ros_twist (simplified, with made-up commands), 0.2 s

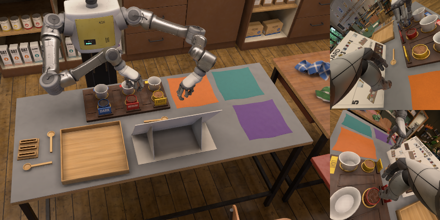R 503 149 963, 1 2 -100, 59 81 2, 40, tips 14 23 134, 26 80 136, 7 79 136, -11 43 71. L 630 410 965, 1 -1 -100, -36 93 -1, 43, tips 14 -22 134, 25 -82 135, 7 -79 135, -11 -43 72. Base. Camera 1811 -68 2231, -64 20 -74, 26 97 3

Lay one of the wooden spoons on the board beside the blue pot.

right_twist: {linear: {x: 0.129, y: -0.184, z: 0.000}, angular: {x: 0.04, y: 0.00, z: -0.40}}
right_gripper: {position: 0.031}
right_thumb: {thumb_x: 0.000, thumb_y: -0.007, thumb_z: 0.000}
right_index: {index_x: 0.000, index_y: -0.005, index_z: 0.000}
right_middle: {middle_x: 0.000, middle_y: -0.010, middle_z: 0.000}
right_ring: {ring_x: 0.000, ring_y: 0.000, ring_z: 0.000}
left_twist: {linear: {x: 0.019, y: -0.073, z: -0.001}, angular: {x: -0.02, y: 0.00, z: 0.48}}
left_gripper: {position: 0.030}
left_thumb: {thumb_x: 0.005, thumb_y: -0.020, thumb_z: 0.000}
left_index: {index_x: 0.000, index_y: 0.013, index_z: 0.000}
left_middle: {middle_x: 0.000, middle_y: 0.010, middle_z: 0.000}
left_ring: {ring_x: 0.000, ring_y: 0.000, ring_z: 0.000}
cmd_vel: {linear: {x: 0.000, y: 0.000}, angular: {z: 0.00}}
